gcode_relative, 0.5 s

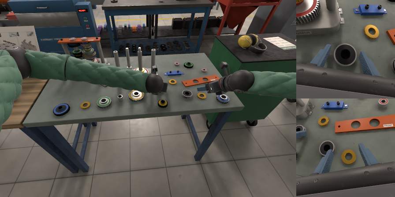R 681 -367 70, 67 24 -70, 34 -94 0, 65. L 757 -131 21, 66 -24 -71, -34 -94 0, 73. Base. Head -6 45. Camera 143 -13 573, 69 -7 -72, -10 -100 0

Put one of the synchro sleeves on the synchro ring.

T2 G91 G1 X-0.4 Y0.1 Z-1.3 A0.0 B0.0 C0.0 S32.7
